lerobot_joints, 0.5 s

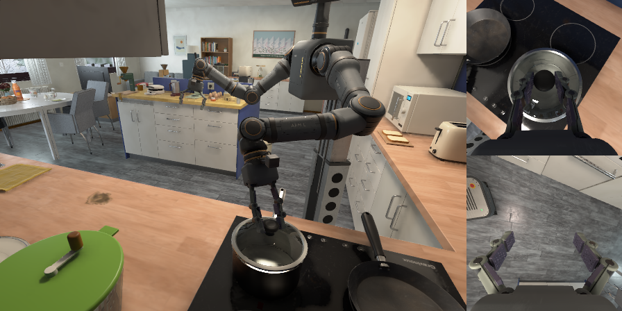R joints 41 8 82 19 -108 102, 632 -221 1141, 25 19 -95, 96 -16 22, 106. L joints -2 64 87 24 -94 -80, 385 670 1064, -15 62 -77, 97 23 0, 39. Torso joints 886. Camera 519 1104 1428, -9 -91 -40, -100 9 3
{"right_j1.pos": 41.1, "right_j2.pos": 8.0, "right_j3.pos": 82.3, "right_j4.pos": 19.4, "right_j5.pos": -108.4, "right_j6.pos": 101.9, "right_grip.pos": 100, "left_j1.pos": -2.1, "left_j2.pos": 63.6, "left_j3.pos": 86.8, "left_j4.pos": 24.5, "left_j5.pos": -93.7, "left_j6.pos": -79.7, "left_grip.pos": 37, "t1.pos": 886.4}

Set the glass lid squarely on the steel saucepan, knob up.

{"right_j1.pos": 41.1, "right_j2.pos": 7.9, "right_j3.pos": 82.3, "right_j4.pos": 19.3, "right_j5.pos": -108.4, "right_j6.pos": 101.9, "right_grip.pos": 100, "left_j1.pos": -2.1, "left_j2.pos": 62.6, "left_j3.pos": 86.3, "left_j4.pos": 23.4, "left_j5.pos": -93.2, "left_j6.pos": -79.8, "left_grip.pos": 28, "t1.pos": 886.6}
